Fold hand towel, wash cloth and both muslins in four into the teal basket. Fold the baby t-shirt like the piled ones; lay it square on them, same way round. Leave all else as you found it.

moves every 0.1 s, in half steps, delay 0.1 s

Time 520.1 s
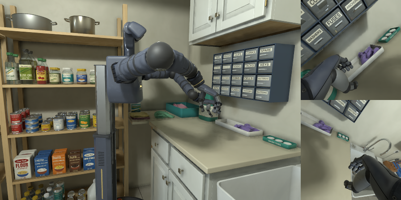C508 R576541465500600500600500491039t515520624i521574625m504574625r487574622l472576609e510483398 L624567559539592502408539494042t515482624i521425626m504425626r487424622l473422610e552493620

L555514469501516494500
L549514474499514494500
L530506484
L509502495500502498500
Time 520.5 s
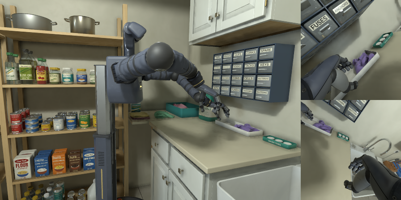C508 R576541465500600500600500491039t515520624i521574625m504574625r487574622l472576609e510484398 L636571551543590497410543505042t515482624i521425626m504425626r487424622l473422610e555498613

hold
hold
hold
L514502498e503496492
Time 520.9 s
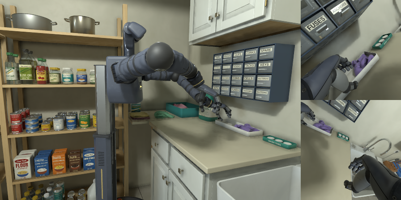C508 R576541465500600500600500491039t515520624i521574625m504574625r487574622l472576609e510484398 L637571551543590497410543506042t515482624i521425626m504425626r487424622l473422610e556498613

L530504496500502500500e508498481
L539504493e509502475
L543504493500502502500
L545506492
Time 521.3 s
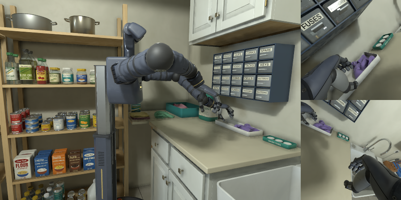C508 R576541465500600500600500491039t515520624i521574625m504574625r487574622l472576609e510484398 L643572550543590497410543507042t515482624i521425626m504425626r487424622l473422610e557499609

L548510494
L548510496500502500500
L548512498500502502500
L544514499500502502500e510516454
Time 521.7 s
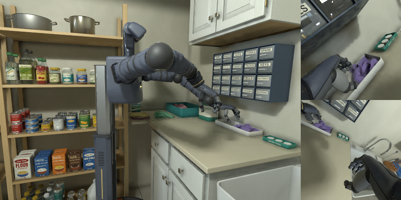C508 R576541465500600500600500491039t515520624i521574625m504574625r487574622l472576609e510484398 L653574549542591496410542508042t515482624i521425626m504425626r487424622l473422610e559502602

L542514499e506514453
L538512499500502500500e506520455
L532510500e502524464
L518506500e500520480
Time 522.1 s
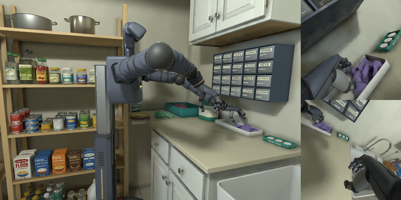C508 R576541465500600500600500491039t515520624i521574625m504574625r487574622l472576609e510484398 L662577548541591496409541510042t515482624i521425626m504425626r487424622l473422610e561505592

hold
L500500500500500500500
hold
hold
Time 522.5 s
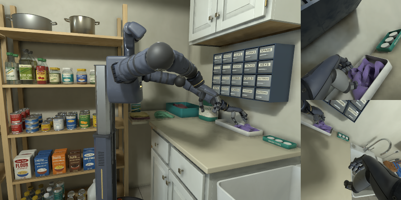C508 R576541465500600500600500491039t515520624i521574625m504574625r487574622l472576609e510484398 L665578548540591495409541510042t515482624i521425626m504425626r487424622l473422610e561508589

hold
hold
L500502502
L500506502
L502510500500500502500
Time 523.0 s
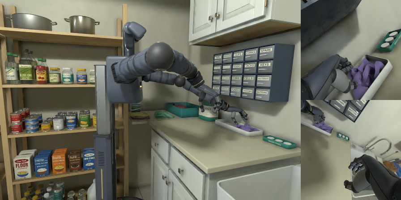C508 R576541465500600500600500491039t515520624i521574625m504574625r487574622l472576609e510484398 L665578548540591496409541510042t515482624i521425626m504425626r487424622l473422610e561508589

L504512500
L502512500500500502500
L502512500500500502500
L502510500500500502500
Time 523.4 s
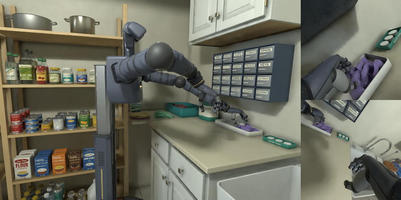C508 R576541465500600500600500491039t515520624i521574625m504574625r487574622l472576609e510484398 L665580548539592496409539510042t515482624i521425626m504425626r487424622l473422610e561510587

L502510500
L502510500500500502500
L502512500
L502512500500500502500
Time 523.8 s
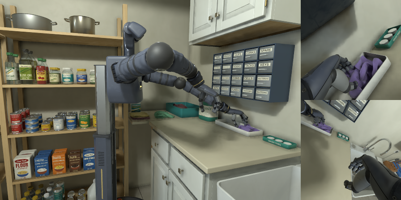C508 R576541465500600500600500491039t515520624i521574625m504574625r487574622l472576609e510484398 L666583548538593496408538510042t515482624i521425626m504425626r487424622l473422610e560512584

L502512500e497518490
L504510501e497518490
L502510502500500502500e499516488
L502510500
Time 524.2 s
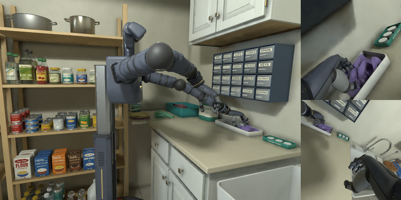C508 R576541465500600500600500491039t515520624i521574625m504574625r487574622l472576609e510484398 L666585548537593496408537510042t515482624i521425626m504425626r487424622l473422610e560515582

L502510498500500502500
L502508500
hold
hold
